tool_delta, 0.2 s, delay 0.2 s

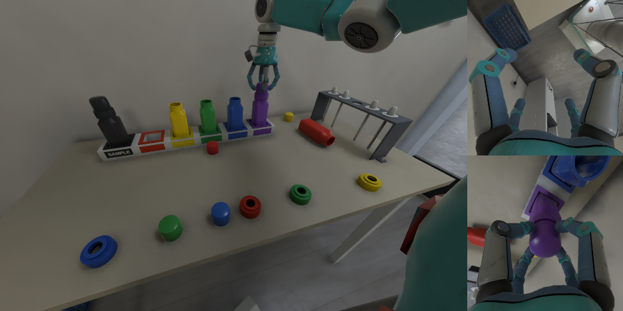R 105 156 608, 0 100 3, -2 -3 100, 42, tips 0 -27 122, 27 0 122, 0 28 122, -28 0 122. L -425 17 -57, 0 100 -1, 81 1 59, 100, tips 0 57 123, 57 0 123, 0 -57 123, -57 0 123. Base. Head -36 38. Camera 343, 0 62 79, 100 0 0

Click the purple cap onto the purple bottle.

R463492435500500500458t500526485i463500476m500462473r537500476 L499499500500500500501t500500500i500500499m500500499r500500499 E500499
